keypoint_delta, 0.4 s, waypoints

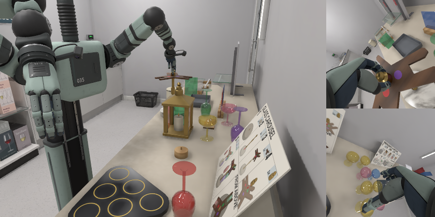R -215 164 395, -1 100 0, 46 0 -89, 81, tips 13 -10 103, 18 89 104, 3 90 105, -11 90 102. L 57 236 1324, 1 100 0, -11 0 -99, 22, tips 13 -21 104, 20 -56 105, 6 -56 105, -8 -35 47. Base. Camera 513, 0 33 94, 100 1 0

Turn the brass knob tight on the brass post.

R500500500500500500500500500 L501498500481501525518501474t501481494i499510497m500510496r500500500 B500500500
